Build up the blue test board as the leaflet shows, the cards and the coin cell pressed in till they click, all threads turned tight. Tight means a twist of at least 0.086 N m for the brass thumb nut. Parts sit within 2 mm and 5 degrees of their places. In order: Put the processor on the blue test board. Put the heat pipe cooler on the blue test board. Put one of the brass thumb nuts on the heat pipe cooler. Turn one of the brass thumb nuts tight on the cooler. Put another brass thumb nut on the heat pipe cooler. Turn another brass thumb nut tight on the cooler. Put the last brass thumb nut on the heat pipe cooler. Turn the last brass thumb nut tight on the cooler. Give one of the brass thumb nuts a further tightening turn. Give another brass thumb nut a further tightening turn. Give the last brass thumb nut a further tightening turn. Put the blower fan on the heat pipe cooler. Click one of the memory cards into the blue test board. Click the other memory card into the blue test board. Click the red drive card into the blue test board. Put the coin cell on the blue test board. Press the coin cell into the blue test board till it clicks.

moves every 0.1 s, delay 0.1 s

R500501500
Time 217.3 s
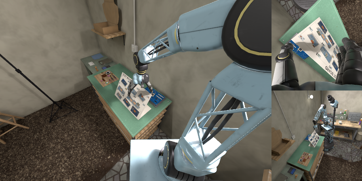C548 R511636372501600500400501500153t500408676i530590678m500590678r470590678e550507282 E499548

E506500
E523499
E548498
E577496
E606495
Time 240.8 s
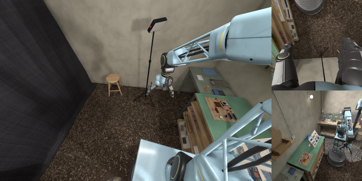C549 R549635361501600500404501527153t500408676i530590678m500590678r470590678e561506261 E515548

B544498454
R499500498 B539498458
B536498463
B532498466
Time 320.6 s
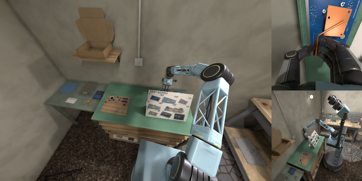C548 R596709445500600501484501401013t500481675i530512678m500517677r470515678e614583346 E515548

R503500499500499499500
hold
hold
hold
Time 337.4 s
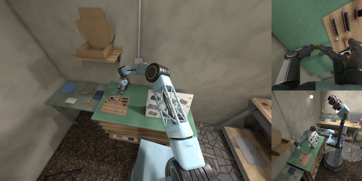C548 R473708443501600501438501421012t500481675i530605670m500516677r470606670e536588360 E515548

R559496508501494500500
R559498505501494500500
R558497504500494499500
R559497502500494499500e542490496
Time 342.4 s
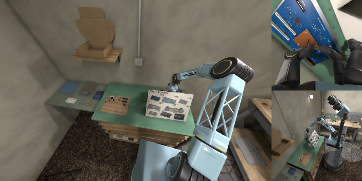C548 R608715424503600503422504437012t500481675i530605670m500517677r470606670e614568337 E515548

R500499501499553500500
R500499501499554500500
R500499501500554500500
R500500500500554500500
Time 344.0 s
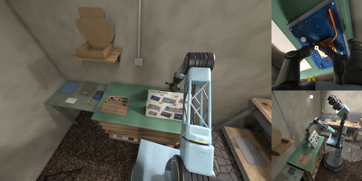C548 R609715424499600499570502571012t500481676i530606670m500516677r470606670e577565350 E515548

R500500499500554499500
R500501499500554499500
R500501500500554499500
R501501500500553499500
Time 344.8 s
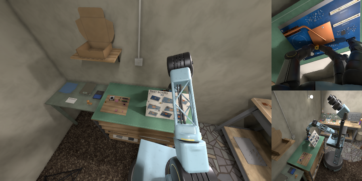C548 R609715424499600501576501435012t500481675i530605670m500517677r470606670e557569354 E515548

R500500500500528500500t500499500i500499500m500499500r500501500
R501501500500517500500i500499500m500500499r500501500
Rt500499500m500500499
Rt500499500m500501500
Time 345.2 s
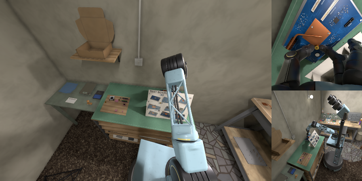C548 R609714424500600500543501410014t500480676i530605671m500517678r470606670e552572355 E515548

R499500499500500500500t500498500m500502500
Rm500502500
Rt500498500
R500499500500497500500t500498500i500508495r500507496
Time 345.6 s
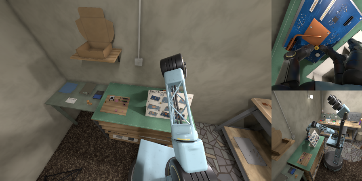C548 R608715424500600500542500409017t500479676i530605671m500519677r470606671e551572355 E515548

R500497500500484500500i500512492m500501500r500512492
R500495499500470500500i500513492m500501501r500513490
R501495499500458500500t500499500i500510493m500501501r500510492
R501496499500451500500i500507494r500507494
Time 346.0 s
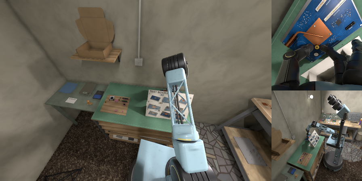C548 R608714424500600500560500420020t500477676i530617664m500520678r470617664e554570354 E515548

R501497500500449500500i500504496m500501500r500504496
R500499500500449500500r500503498
R500499501501448501500i500505496
R500500501500447501500i500505496
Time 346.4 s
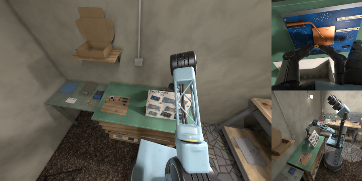C548 R609713424501600500597499477022t500476676i530620661m500522678r470624658e562566352 E515548

R501500500500447500500i500505496e523494495
R500500500500447500500i500502498
R499499500500446501500
R501500500500446501500
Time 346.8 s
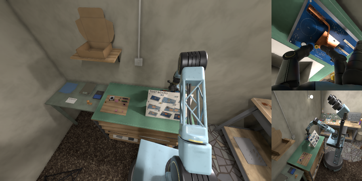C548 R608713424501600500587500549022t500476676i530624658m500522678r470625657e572564350 E515548

R501500500501446501500
R499500500501445500500
R500499500500445500500
R500500500500444500500
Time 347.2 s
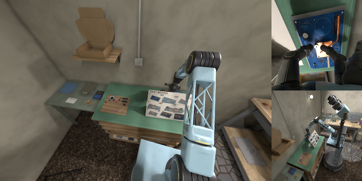C548 R609713424500600500528500596022t500476676i530625657m500522678r470625657e583562347 E515548

R500501500500445501500
R500501499500445501500
R500500500500446500500
R500500500501447500500
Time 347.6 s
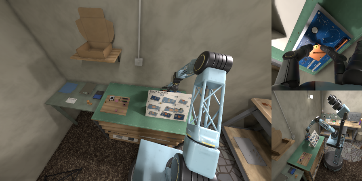C548 R608713424500600500452500588022t500476676i530625657m500522678r470625657e594563344 E515548

R500499500501447501500
R501500499500447501500
R500500500500446500500
R499501500501446500500
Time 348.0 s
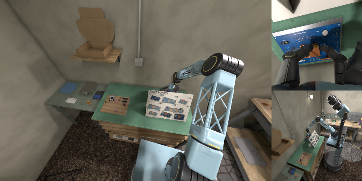C548 R608713424500600500405500531022t500476676i530625657m500522678r470625657e604565341 E515548

R500500500501447500500
R501500499500448500500
R500500500500449500500
R500501500500449501500
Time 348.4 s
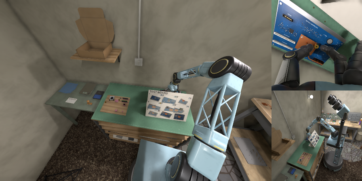C548 R608713424500600500409500458022t500476676i530625657m500522678r470625657e614568338 E515548

R501502499500449501500m500499500
R501503499501454500500t500504500m500496500
R500504500501462500500t500505500m500495500
R500503500501476500500t500505500m500495500
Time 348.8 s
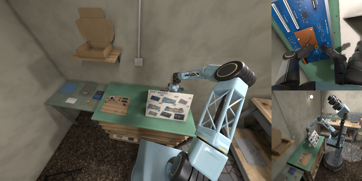C548 R608714424500600500458500409021t500477676i530625657m500521678r470625657e622573335 E515548

R500502500500489500500t500505500m500495500
Rt500501500i500499501m500497499r500499501
Rt500503498i500494505m500494497r500495504
Ri500493506r500493506
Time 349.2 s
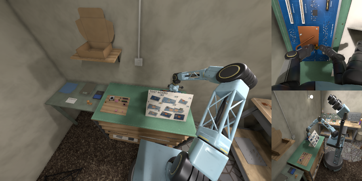C548 R608715424500600500480500402013t500481676i530625657m500517679r470625657e625575335 E515548

R500500500500504500500t500505499i500492506m500493498r500493506
R500499500500516500500t500505499i500492506r500492506
R500499500500529500500i500492506
R499500500500541500500i500492505r500495503
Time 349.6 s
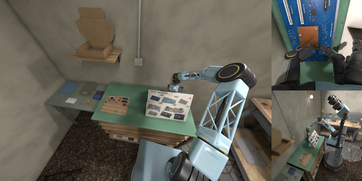C548 R608715424500600500471500404012t500481676i530615664m500516678r470616664e624575335 E515548

R499500500500548500500r500495503
R499499500499552500500i500496502r500494504
R499499500499552500500
R500500500499551500500i500498501r500496502
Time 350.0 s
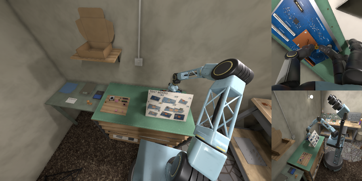C548 R608715424500600500420500440012t500481676i530607670m500516678r470609669e616570337 E515548

R500500500500551500500
R500500500500552500500
R499499500500553500500
R500499500499554500500
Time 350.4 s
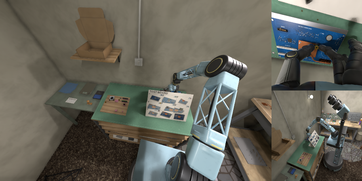C548 R608715424500600500400500508012t500481676i530606670m500516678r470605671e607567340 E515548

R500500500499554500500
R500500500499554500500
R500500500500554499500
R500500500500554499500
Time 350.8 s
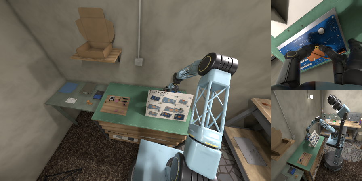C548 R608715424500600500434500575012t500481676i530605670m500516678r470605671e597564343 E515548

R500500500499554500500
R500500500499554500500
R500500500500554500500
R500499500500554499500
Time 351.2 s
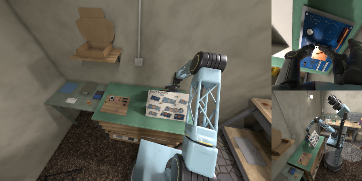C548 R608715424500600500504500600012t500481676i530605670m500516678r470605671e587564347 E515548

R500499500500554500500
R500500500499554500500
R500500499500554500500
R500500499500553500500
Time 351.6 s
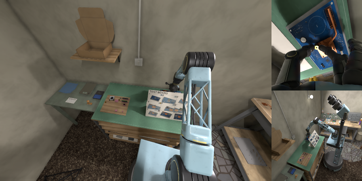C548 R608715424500600500578500562012t500481676i530605670m500516678r470605671e574565350 E515548

R500500499500553499500
R500500500499554500500
R500500500499554500500
R500500499500553500500
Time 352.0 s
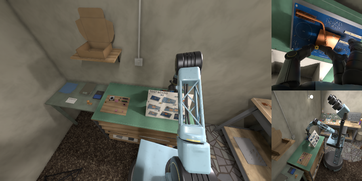C548 R608715424500600500600500501012t500482676i530605670m500516678r470605671e566566352 E515548

R500500499500552499500
R500500499499549499500
R500500499499544500500m500494498e476511505
R500499499500536500500t500502499m500498499
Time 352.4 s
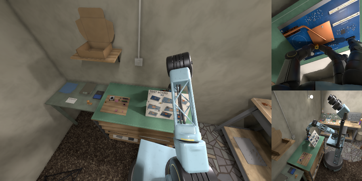C548 R609715424500600500575500434012t500481676i530605670m500516678r470605671e557570354 E515548

R500499499500527500500t500500499m500501500
R500500500500516500500t500499500
R500500500500507500500m500501500
Rt500499500m500501500
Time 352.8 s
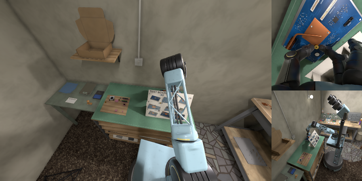C548 R608714424500600500543500410014t500480676i530605670m500517678r470605671e551572355 E515548

Rt500498500m500502500
Rt500495500m500504500
Rt500496500
Rt500498500i500509494r500510494
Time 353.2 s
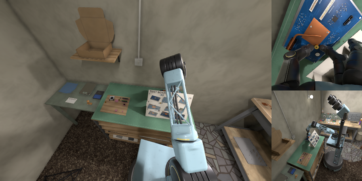C548 R608714424500600500542500409020t500477676i530605670m500520679r470605671e551572355 E515548

R501500500500498500500i500514491r500513492
R501499500500487500500i500515490r500513491
R501498500500472500500i500510493r500510492
R501496501500459500500i500505496r500507494
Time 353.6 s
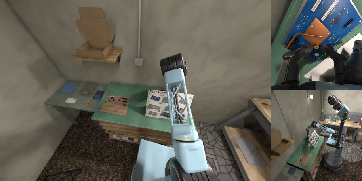C548 R609714424500600500552500415023t500476676i530621660m500522679r470618662e552572355 E515548

R501496501500453500500i500502498
R500497501501450500500
R500499500501449500500i500502498r500501499
R501500500500448500500r500501499
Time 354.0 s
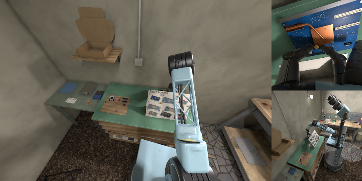C548 R609713424500600500594500465023t500476676i530622660m500522679r470624658e559568353 E515548

R500499500500447500500i500504496
R500499500500447500500
R500499500500447501500
R500500500500447501500i500504496
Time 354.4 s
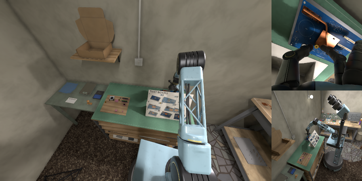C548 R609713424501600500593499538023t500476676i530622659m500522679r470624657e569564351 E515548

R500500500500446501500
R500500500501446500500
R500500500501445500500
R500500500500445500500
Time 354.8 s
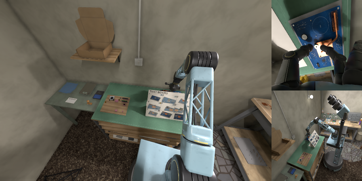C548 R609713424500600500541499591023t500476676i530622659m500522679r470624657e580563348 E515548

R500500500500444500500
R500500500500444501500
R500500499500445501500
R500500499500446500500
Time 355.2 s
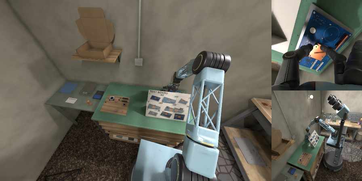C548 R609713424500600500464500593023t500476676i530622659m500522679r470624657e590563345 E515548

R500500500501447500500
R500500500500447500500
R501499500500447501500
R500500500500447501500
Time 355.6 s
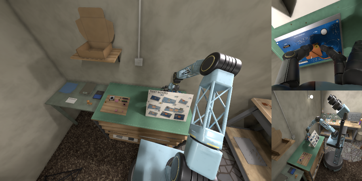C548 R608713424501600500410501543023t500476676i530622659m500522679r470624657e601564342 E515548

R500500500501447501500
R500500499501446500500
R500500499501447500500
R499500499500448500500
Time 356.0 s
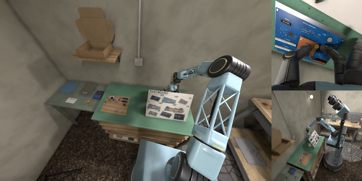C548 R608713424500600500405500469023t500476676i530622659m500522679r470624657e611567338 E515548

R500501500500449500500
R501502500500449500500
R501503500501453501500t500504500i500503497m500496500
R500504499500461501500t500506500m500494500
